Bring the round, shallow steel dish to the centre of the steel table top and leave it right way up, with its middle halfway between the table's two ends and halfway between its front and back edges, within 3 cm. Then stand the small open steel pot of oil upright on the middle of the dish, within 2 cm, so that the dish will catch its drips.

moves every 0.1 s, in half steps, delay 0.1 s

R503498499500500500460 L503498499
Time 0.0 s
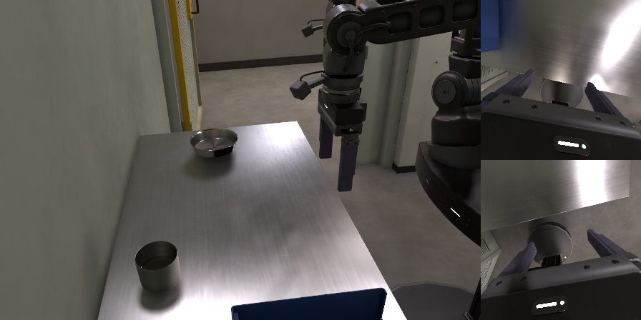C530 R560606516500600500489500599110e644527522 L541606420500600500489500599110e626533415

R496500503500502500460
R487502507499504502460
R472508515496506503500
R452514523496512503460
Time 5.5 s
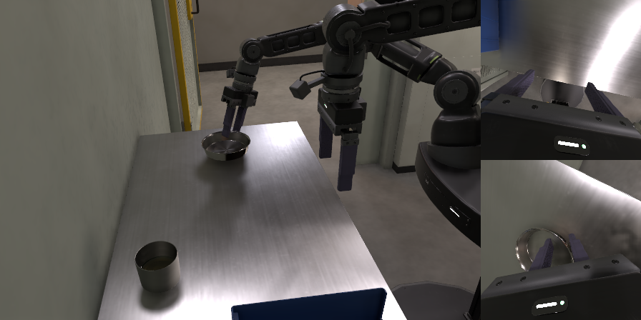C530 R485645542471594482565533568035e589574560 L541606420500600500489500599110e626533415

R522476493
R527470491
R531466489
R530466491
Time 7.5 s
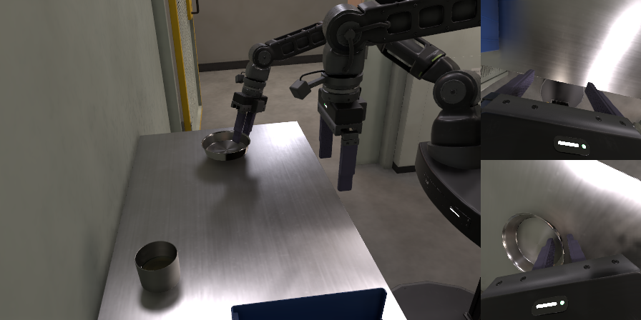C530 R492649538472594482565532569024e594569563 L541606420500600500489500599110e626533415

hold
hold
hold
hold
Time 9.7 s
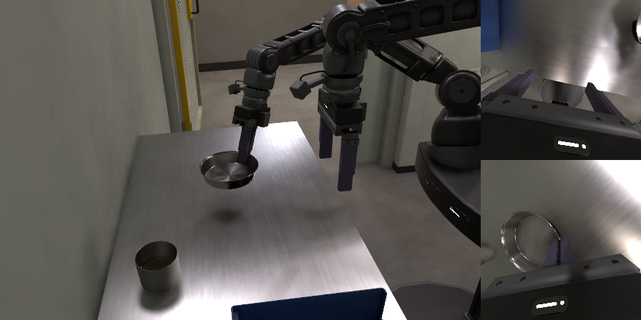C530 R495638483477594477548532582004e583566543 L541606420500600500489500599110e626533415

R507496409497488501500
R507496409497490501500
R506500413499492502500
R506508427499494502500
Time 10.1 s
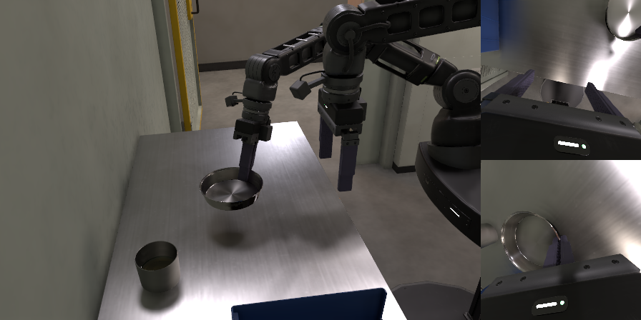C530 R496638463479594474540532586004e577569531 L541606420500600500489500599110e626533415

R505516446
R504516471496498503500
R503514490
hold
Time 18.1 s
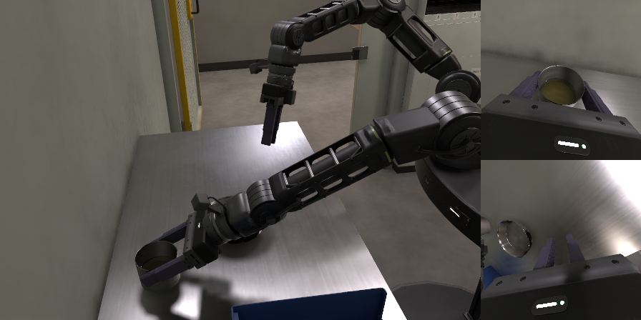C530 R512625487480594474537532587026e597554551 L448643400413550498498500600082e585576405

L503490499
L503480499
L502460501
L504446502
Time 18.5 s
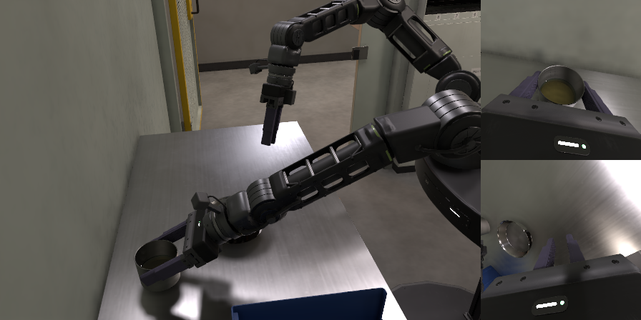C530 R512625487480594474537532587026e597554551 L448641400413550498498500600082e586575405

L510432507
L518426514
L534440531
L551460544
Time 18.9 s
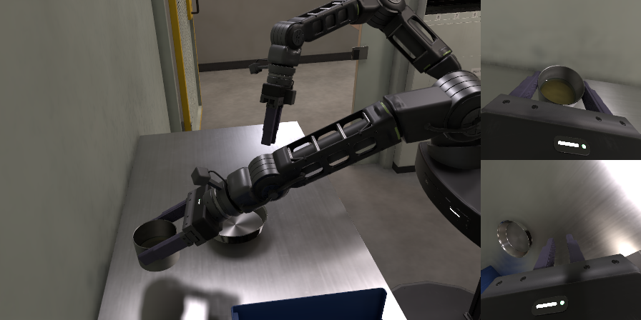C530 R512624487480594474537532587026e597554551 L450628402413550498498500600082e589566407

L561478552
L564492555
L565498558
L565500556
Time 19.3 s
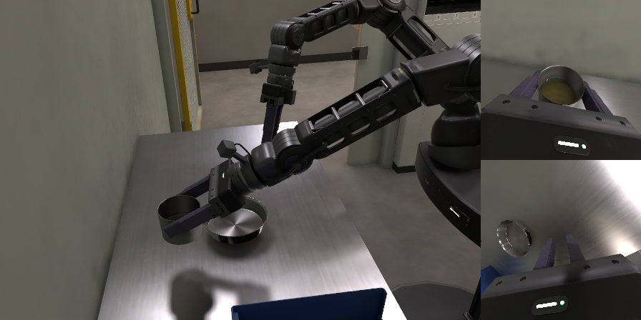C530 R512624487480594474537532587026e597554551 L462623413413549498498500600082e598553415

L565500556
L565500556
L564500555
L560504554
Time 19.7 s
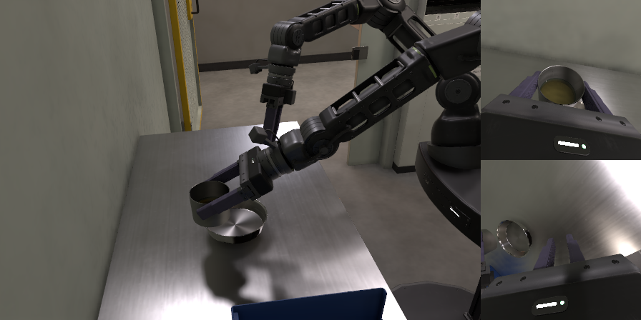C530 R512625487480594474537532587026e597554551 L476623425413549499498500600082e608545425

L550514544
L535522532
L520522517
L508518506
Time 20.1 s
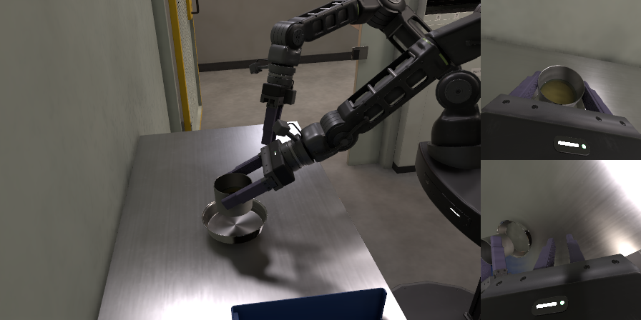C530 R512624487480594474537532587026e597554551 L486626435413549498498500600082e614542434

L503508499
hold
hold
L503498499
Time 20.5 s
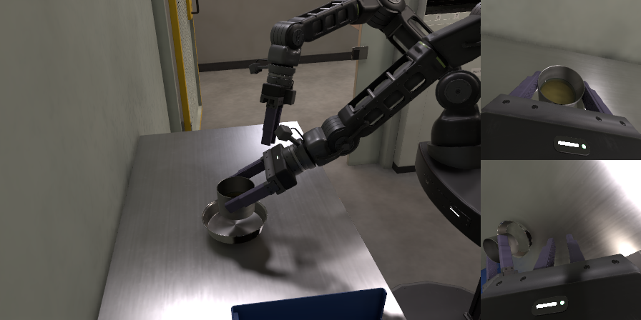C530 R512625487480594474537532587026e597554551 L487628436413550498498500600082e613542435

hold
L500504500
L497512501
L495524502
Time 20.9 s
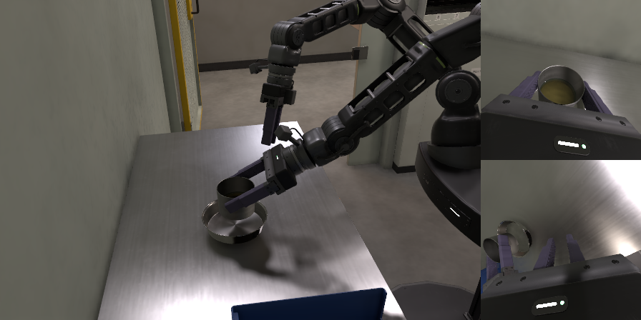C530 R512624487479594474537532587026e597554551 L487629436413550498498500600082e613543435

L494534503
L496534503
L500530500
L503522499
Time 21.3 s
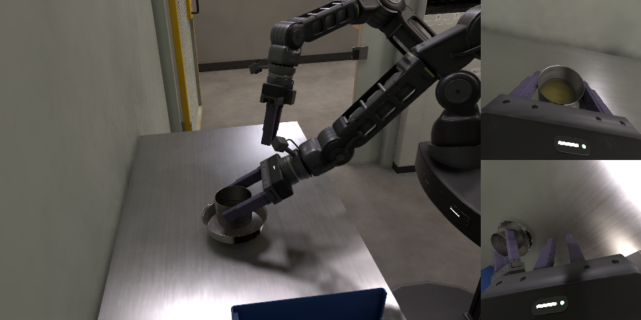C530 R512625487480594474537532587026e597554551 L485636437413550498498500600082e608546436

L503512499
L504504497
hold
hold
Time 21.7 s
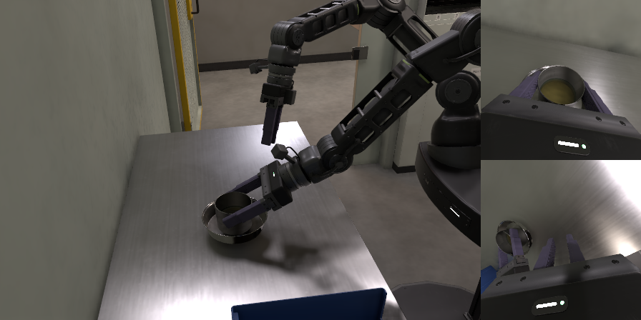C530 R512624487479594474537532587026e597554551 L485639437413550498498500600082e606548436

L503500499500500500520
hold
hold
hold
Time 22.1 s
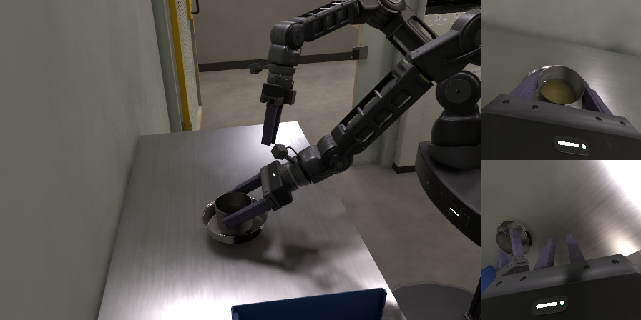C530 R512625487480594474537532587026e597554551 L485639437413550498498500600082e606548436

hold
hold
L503496499
L509490500
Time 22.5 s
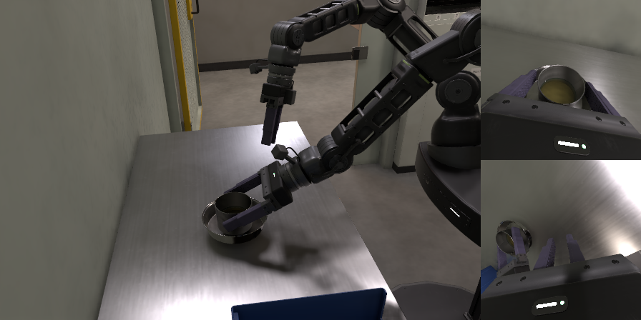C530 R512625487480594474537532587026e597554551 L485640437413550498498500600102e606548436

L518480500
L532462499
L544448498
L552438500
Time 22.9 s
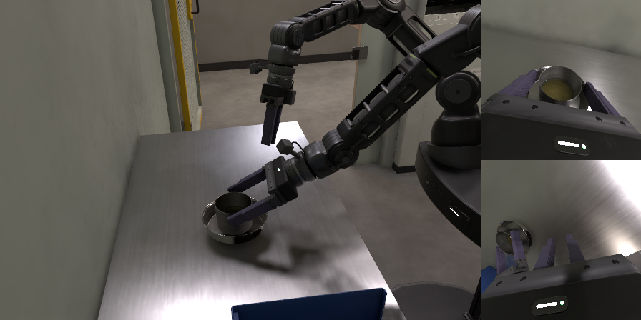C530 R512625487480594474537532587026e597554551 L489635437413550498498500600102e611544435

L554436501
L552438500
L547442500
L536458500
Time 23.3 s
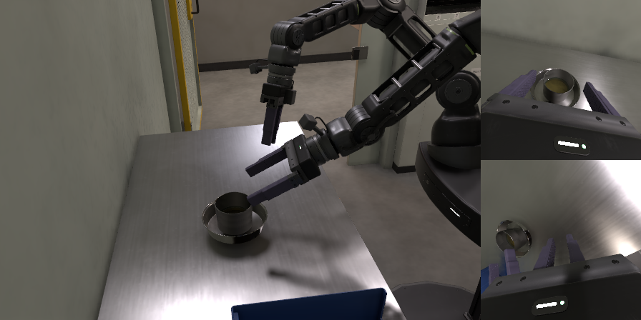C530 R512625487480594474537532587026e597554551 L500622437413550499498500600102e625535434

L522474500
L510488498
L504494497
hold
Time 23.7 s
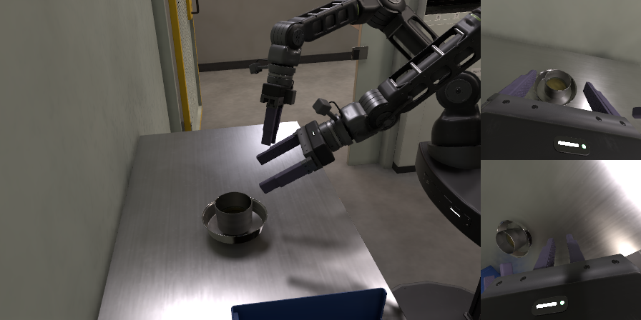C530 R512625487480594474537532587026e597554551 L506616437413550498498500600102e633532434

hold
hold
hold
hold
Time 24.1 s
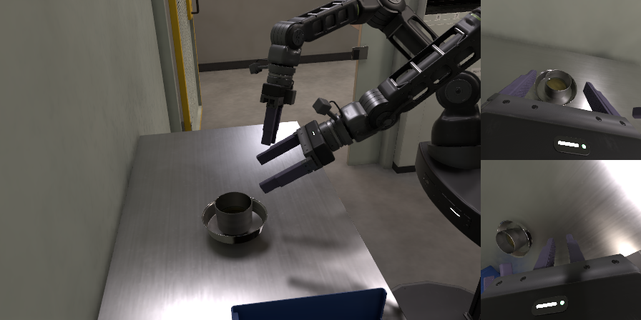C530 R512625487480594474537532587026e597554551 L506616437413550498498500600102e633532434

hold
hold
hold
hold
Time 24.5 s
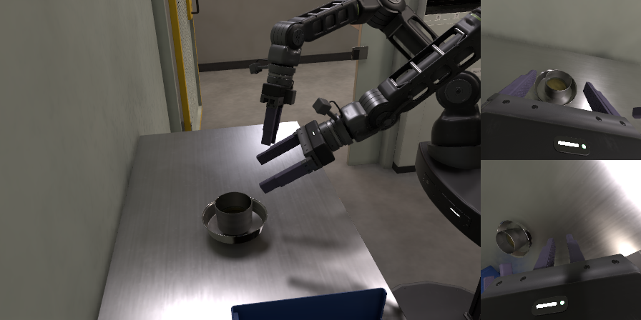C530 R512625487480594474537532587026e597554551 L505616437413550498498500600102e633532434

done
